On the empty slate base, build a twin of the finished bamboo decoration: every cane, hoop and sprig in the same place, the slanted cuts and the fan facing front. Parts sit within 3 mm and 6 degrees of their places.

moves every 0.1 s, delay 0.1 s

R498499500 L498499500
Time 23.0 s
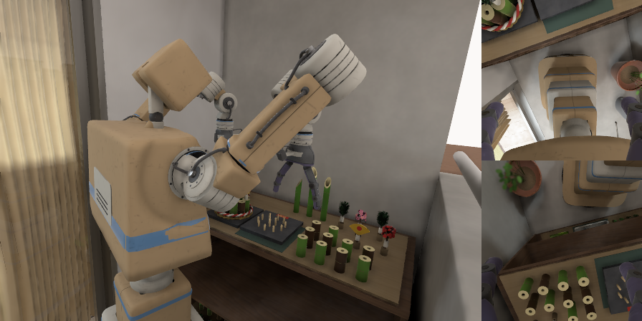C514 R541565426500600500438500578126t500426646i500574647e536487371 L486564478500600500562500422126t500575646i500426647e440486510

R498497500 L498497500
R498492500e508501503 L498492500e502496501
R498485500e513499504 L498486500e503490502
R499480500e512493505 L499481500e503485502
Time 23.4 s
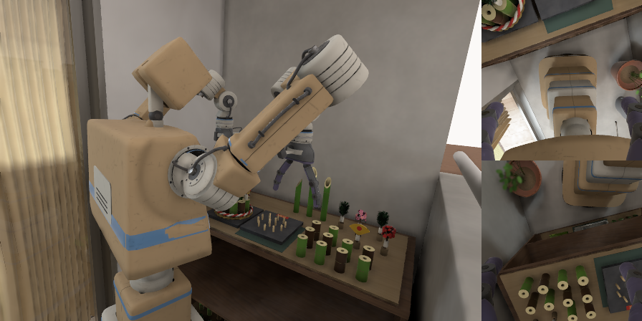C514 R540562426500600500438500578126t500426646i500574647e538487371 L486561478500600500562500422126t500575646i500426647e441484510

R499476500e509489505 L499476500e502482500
R498472500e505485505 L498472500e501479499
R498474500e502482504 L498474500e501480499
R498477500e500481503 L498478500e501481499
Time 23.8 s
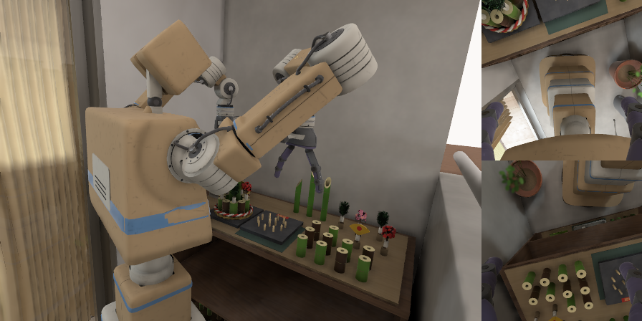C514 R541552426500600500438500578126t500426646i500574647e540483372 L486551478500600500562500422126t500575646i500426647e441477510

R498479501e500480502 L498480500e502482500
R498480500e500480502 L498480500e502482501
R498478500e500479502 L499478500e502481500
R498478500e500480502 L499478500e502482500
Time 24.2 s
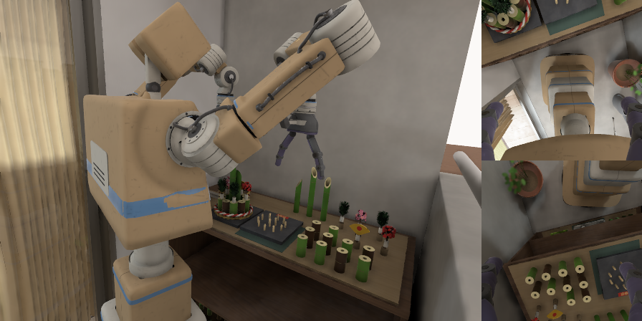C514 R541543426500600500438500578126t500426646i500574647e540472373 L486541478500600500562500422126t500575646i500426647e441467510

R498478500e500480502 L498478500e502482500
R498479500e500480502 L498480500e502482501
R498479500e500480502 L498480500e502482501
R499478500e500479502 L498478500e502481500
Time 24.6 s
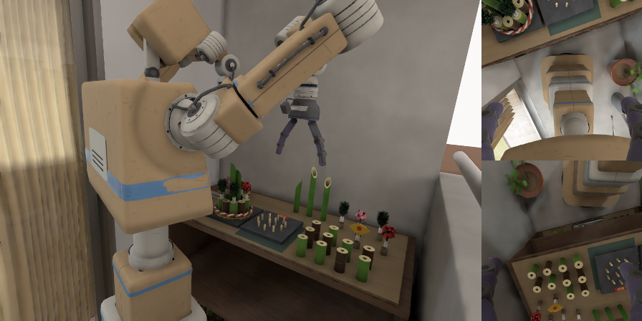C514 R540535426500600500438500578126t500426646i500574647e540465373 L486533478500600500562500422126t500575646i500426647e442461510

R499478500e500479502 L498478500e502481501
R498479500e501480502 L498480500e503482502
R498483500e502482502 L498483500e505485503
R498490500e502488502 L498490500e504491503
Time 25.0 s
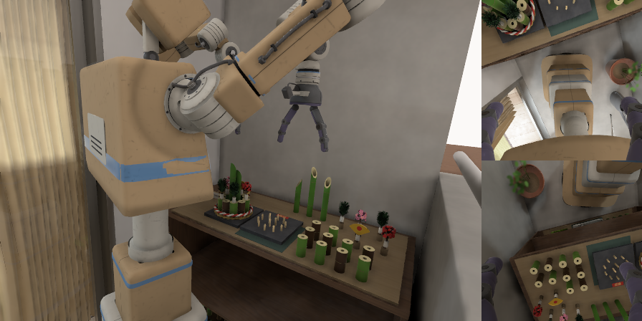C514 R541526426500600500438500578126t500426646i500574647e540456373 L486525478500600500562500422126t500575646i500426647e442452510

Le503498502
hold
hold
hold
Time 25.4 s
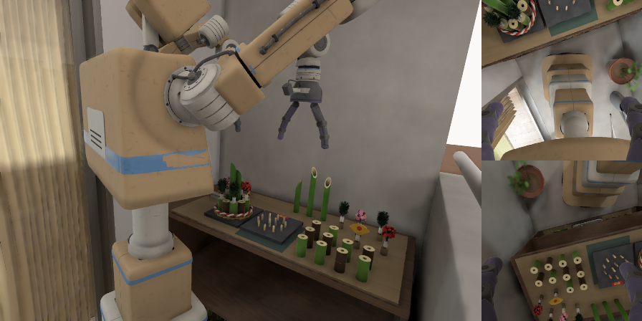C514 R541525426500600500438500578126t500426646i500574647e541453373 L486523477500600500562500422126t500575646i500426647e443450511

L498498500
B500500499
B499502493
B497504484
B495506474
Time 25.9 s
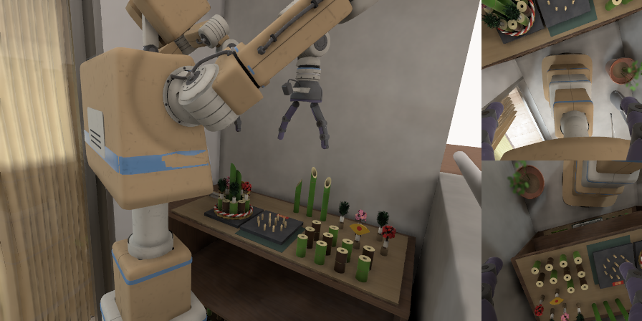C514 R540525425500600500439500579126t500426646i500574647e540453372 L487523477500600500561500421126t500575646i500426647e444450511

B493508464
B492511454
B490513446
B489514439
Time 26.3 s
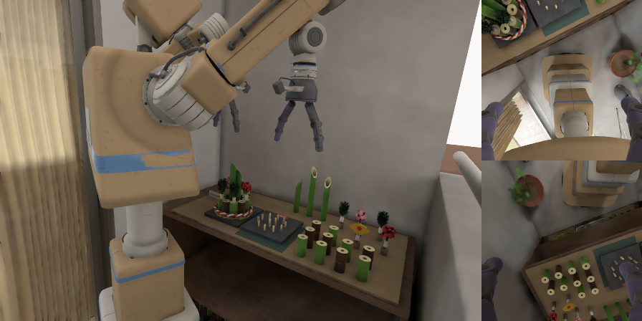C514 R533525412500600500451500587126t500426646i500574647e524453359 L488523471500600500549500413126t500575646i500426647e450450511

B488516433
B487518427
R498498501 B487519423
B487519422
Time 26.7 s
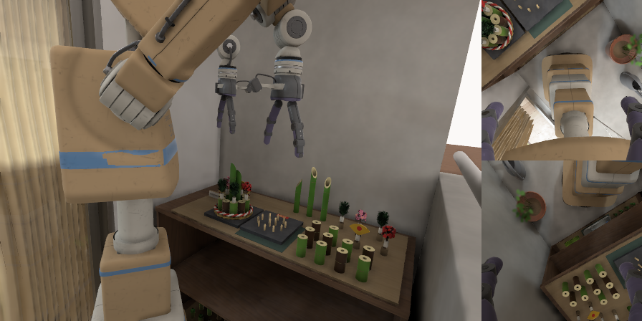C514 R521525397500600500468500595126t500426646i500574647e506453348 L487523464500600500532500405126t500575646i500426647e457450510

B486520419
B486519421
B486519422
B487518426
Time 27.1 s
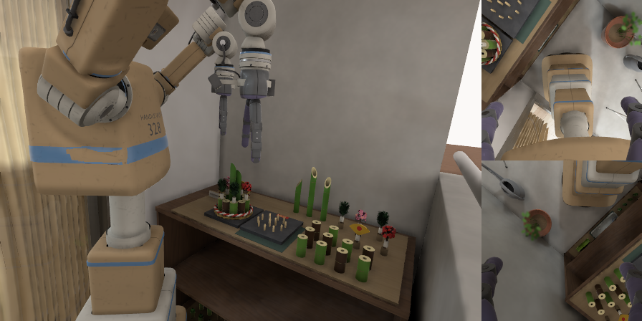C514 R500525380500600500495500600126t500426646i500574647e469453336 L485523453500600500506500400126t500575646i500426647e469450505

B488517429
B489515435
B490513444
B491512451
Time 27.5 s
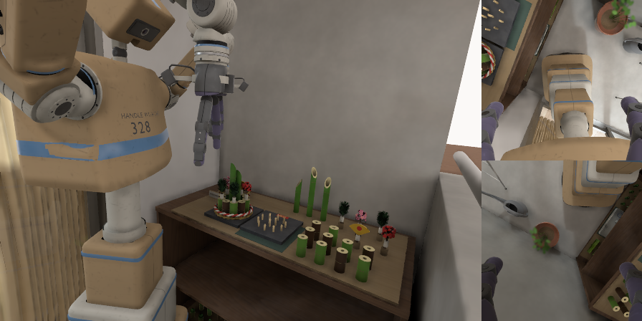C514 R484525372500600500512500599126t500426646i500574647e448453334 L482523446500600500488500401126t500575646i500426647e475450501

B493510460
B494507469
B496505478
B498503489
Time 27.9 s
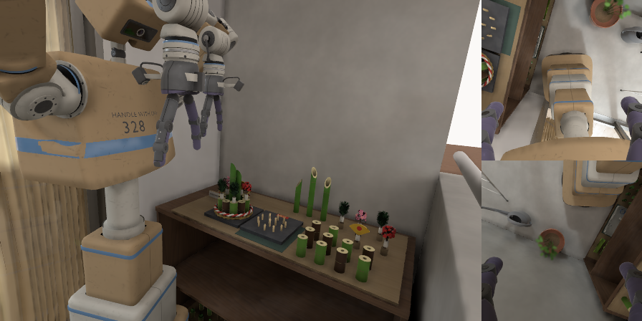C514 R472525368500600500524500597126t500426646i500574647e429453335 L479523442500600500476500403126t500575646i500426647e479450497

B499502492
B498504483
B497508467
B496511452
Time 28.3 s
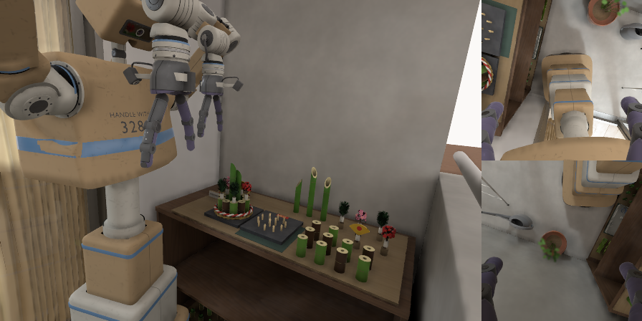C514 R469525367500600500528500596126t500426646i500574647e426453336 L479523441500600500472500404126t500575646i500426647e480450496

B495514441
B495516435
B495516432
B495515435
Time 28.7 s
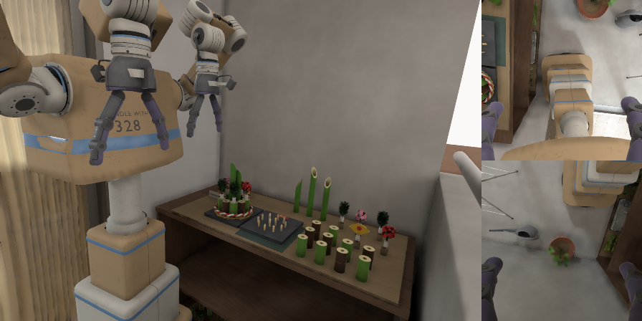C514 R452525364500600500545500589126t500426646i500574647e406453341 L476523435500600500455500411126t500575646i500426647e487450490

B495514443
B496511456
B497507472
B499502489
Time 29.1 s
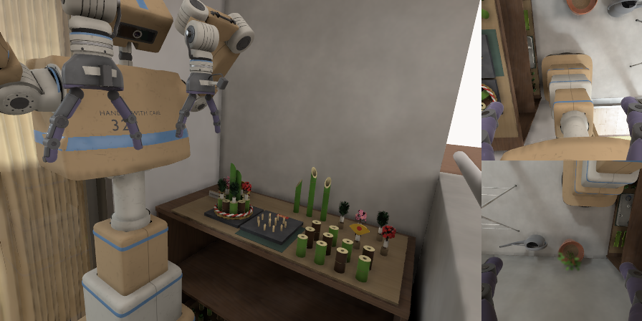C514 R438525364500600500558500581126t500426646i500574647e388453349 L472523431500600500442500419126t500575646i500426647e492450482

L500499501
hold
hold
hold
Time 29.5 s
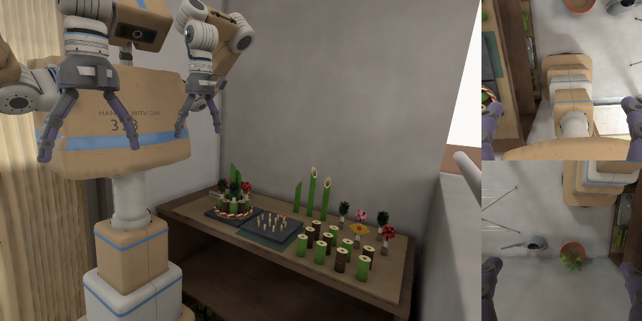C514 R438525364500600500559500581126t500426646i500574647e386453350 L472523430500600500441500419126t500575646i500426647e493450480

hold
L499499502500499501500
L499500500499496503500
L498501500498493507500
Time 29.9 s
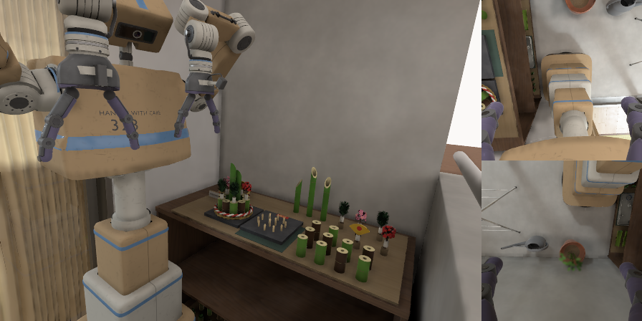C514 R437525364500600500559500581126t500426646i500574647e386453350 L472523430499600500442500418126t500575646i500426647e493450481

L498501500498489510500
L498501499498485513500
L498501498498481516500
L500501498499477520500
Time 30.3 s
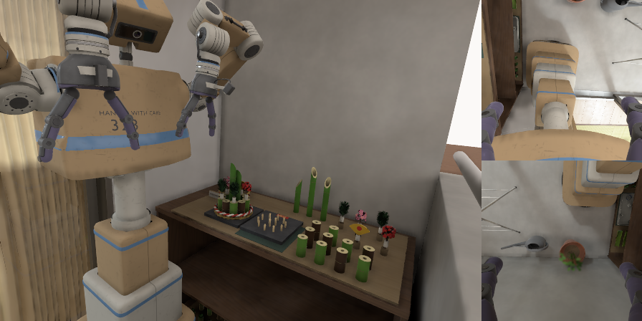C514 R438525364500600500559500581126t500426646i500574647e386453350 L471524429483598496460489409126t500575646i500426647e500455483

L503501499501474523500
L507502499503469525500e535542519
L513503500505465528500e534548524
L519505502508463529500e530551530
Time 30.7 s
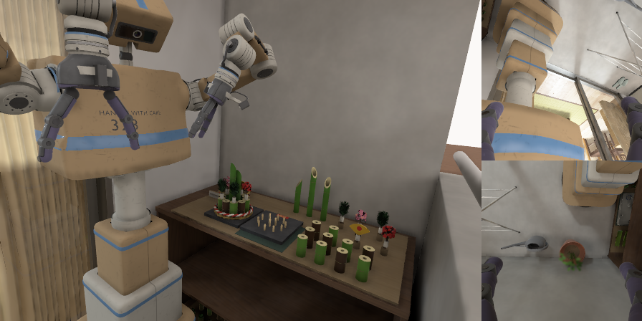C514 R438525364500600500559500581126t500426646i500574647e386453350 L473525427450585483513489402126t500575646i500426647e518474492

L525508504511460532500
L531512508515458534500
L538518514518457535500
L543525521522455536500
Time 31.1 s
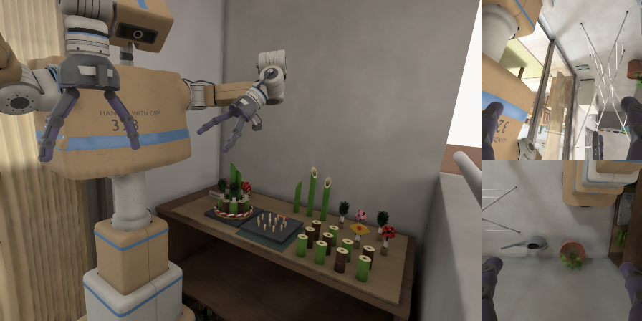C514 R438525364500600500559500581126t500426646i500574647e385453350 L487530429431561461566530431126t500575646i500426647e527498511

L545531528524456536500
L547537537527454538500
L546540545528455537500e481534558
L543542553529457536500
